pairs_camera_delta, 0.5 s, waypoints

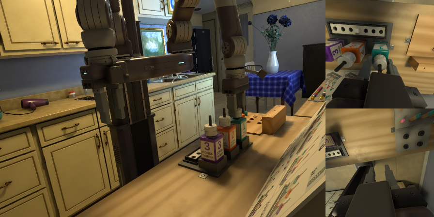R -119 17 502, 11 96 24, -67 25 -70, 30. L 263 11 749, 12 97 23, 75 -24 61, 43. Base. Camera 347, -11 -97 -23

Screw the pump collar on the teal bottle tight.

R: position x=+0 y=+0 z=+0 | L: position x=+0 y=+0 z=+0 rotation rx=-2.5 ry=-19.1 rz=-4.8 | base forward=+0 left=+0 turn_left=+0.0
